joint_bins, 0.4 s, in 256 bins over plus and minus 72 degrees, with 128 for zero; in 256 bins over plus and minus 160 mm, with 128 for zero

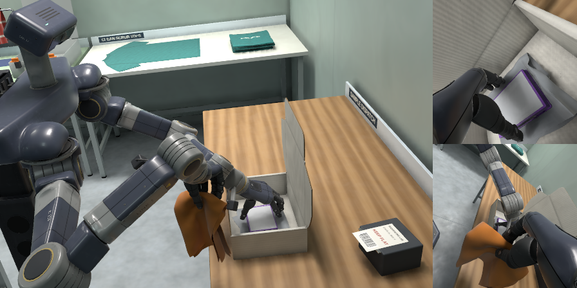R joints 74 84 -66 103 119 -84 -42, 398 -226 266, 2 9 -100, 25 96 9, 0, tips 17 35 125, 21 51 126, 8 50 126, -13 47 121, -28 49 110. L joints 0 58 -74 71 14 -89 59, 558 -6 35, 0 28 -96, -100 1 0, 96, tips 15 9 124, 21 -102 126, 4 -103 125, -13 -103 122, -28 -103 103. Torso joints 556. Base. Camera 449 -1080 860, 0 88 -47, 99 -5 -10

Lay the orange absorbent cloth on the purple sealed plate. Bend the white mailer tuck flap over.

128 128 128 128 128 128 128 0 128 128 128 128 128 128 128 128 128 128 128 128 128 128 128 142 132 137 149 138 122 124 181 128 116 129 128 138 128 128 142 128 128 141 128 129 137 132 128 128 128 128
